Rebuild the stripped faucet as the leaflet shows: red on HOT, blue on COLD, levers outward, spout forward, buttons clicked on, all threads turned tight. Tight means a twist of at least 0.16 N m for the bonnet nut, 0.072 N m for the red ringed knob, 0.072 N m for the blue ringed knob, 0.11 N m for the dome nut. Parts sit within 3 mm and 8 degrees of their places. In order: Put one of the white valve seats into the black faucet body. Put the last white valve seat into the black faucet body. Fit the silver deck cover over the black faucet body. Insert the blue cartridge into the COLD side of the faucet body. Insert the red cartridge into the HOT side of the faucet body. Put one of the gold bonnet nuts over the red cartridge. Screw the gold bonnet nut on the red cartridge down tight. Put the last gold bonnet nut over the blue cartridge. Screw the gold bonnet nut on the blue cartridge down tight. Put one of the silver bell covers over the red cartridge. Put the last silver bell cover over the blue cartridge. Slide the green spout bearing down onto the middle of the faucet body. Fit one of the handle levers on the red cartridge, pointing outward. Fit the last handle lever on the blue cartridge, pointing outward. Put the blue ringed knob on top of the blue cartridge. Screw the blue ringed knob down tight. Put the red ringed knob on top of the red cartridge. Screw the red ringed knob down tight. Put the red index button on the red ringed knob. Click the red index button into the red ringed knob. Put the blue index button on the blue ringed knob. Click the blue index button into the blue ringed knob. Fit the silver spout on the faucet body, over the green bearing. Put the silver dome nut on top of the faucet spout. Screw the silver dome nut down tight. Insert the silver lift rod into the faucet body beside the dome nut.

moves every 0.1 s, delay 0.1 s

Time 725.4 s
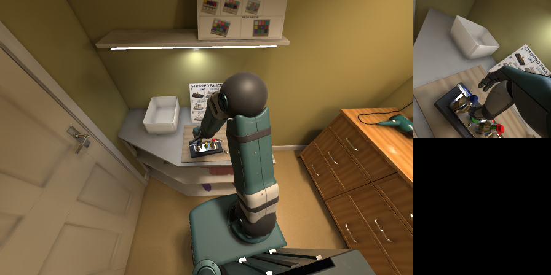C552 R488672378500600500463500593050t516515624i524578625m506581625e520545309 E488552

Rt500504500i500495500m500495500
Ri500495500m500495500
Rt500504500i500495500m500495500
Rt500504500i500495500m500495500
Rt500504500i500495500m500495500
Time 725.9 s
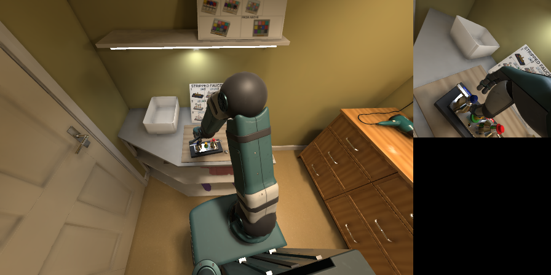C552 R488672378500600500463500593037t516520624i524570625m506573625e520545309 E488552

Rt500504500i500495500m500495500
Rt500504500i500495500m500495500
Rt499504500i500495500m500495500
Rt499504500i500495500m500495500
Rt500504500i500494500m500495500
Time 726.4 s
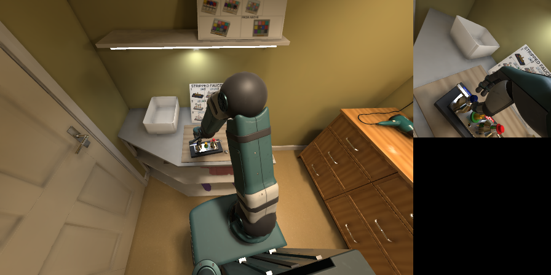C552 R488672378500600500463500593023t515526624i524563626m506565625e520545309 E488552

Rt500505500i500494500m500495500
Rt500505500i500494500m500495500
Rt500505500i500494500m500495500
Rt500505500i500494500m500495500
Rt500505500m500495500
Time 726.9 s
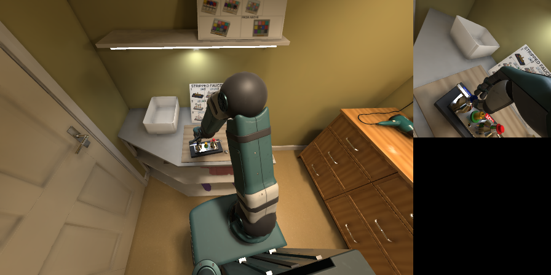C552 R488672378500600500463500593008t515533624i524554626m506557625e520545309 E488552

Rt500505500m500495500
Rt500505500
Rt500505500
Rt500502500
Rt501513495i498494497m500494496
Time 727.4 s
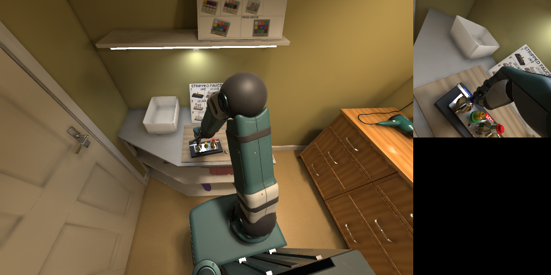C552 R488672378500600500463500593000t515540625i524550626m506551626e520545309 E488552

R501500501t503525488i496488494m499488493
R506500507500502500500t506538477i494481490m498481488
R513501515500504500500t504530483i495485492m498485491
R523503525500507500500t503521490i497489495m499491495
R532503532500509500500t501512494i498493497m499495497
